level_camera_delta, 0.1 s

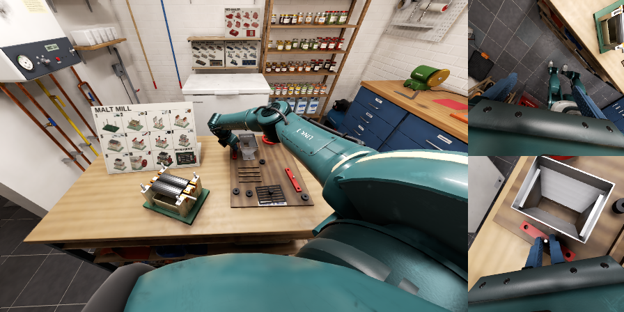R 2 518 624, 34 89 31, 69 -1 -73, 15. L -372 191 2, 0 100 0, 85 0 53, 110. Base. Head -32 43. Camera 559, 0 68 73, 100 0 0

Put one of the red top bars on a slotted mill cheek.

R500504500500500500500 L500500500 B500500500 E501500
